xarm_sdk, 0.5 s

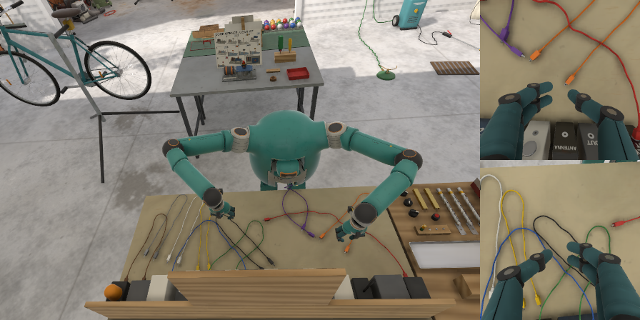R 372 -308 993, -22 6 -97, 1 100 6, 22, tips 0 -20 146, 12 18 147, -12 19 147. L 484 216 976, -9 -4 -100, 2 100 -4, 23, tips 0 21 145, 12 -19 146, -12 -19 146. Base. Camera 976 -121 2038, -67 -9 -74, -2 99 -10
right.set_servo_cartesian([372.2, -308.1, 992.8, 176.6, -12.7, -179.9])
right.set_gripper_position(145)
right.move_thumb(0.0, -20.1, 145.6)
right.move_index(11.5, 18.5, 146.7)
right.move_middle(-11.5, 18.6, 146.5)
left.set_servo_cartesian([483.6, 216.2, 976.1, -177.5, -5.1, 178.4])
left.set_gripper_position(152)
left.move_thumb(0.0, 20.5, 145.2)
left.move_index(11.5, -19.1, 146.5)
left.move_middle(-11.5, -19.2, 146.4)
base.move(0.0, 0.0, 0.0)

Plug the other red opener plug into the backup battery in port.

right.set_servo_cartesian([372.3, -307.7, 993.0, 176.6, -12.7, -180.0])
right.move_index(11.5, 17.7, 146.6)
right.move_middle(-11.5, 18.7, 146.5)
left.set_servo_cartesian([436.4, 86.1, 990.5, -177.3, -11.3, 179.8])
left.move_thumb(0.0, 21.3, 145.3)
left.move_index(11.5, -19.0, 146.5)
left.move_middle(-11.5, -19.1, 146.5)
base.move(-0.1, 0.0, 0.0)
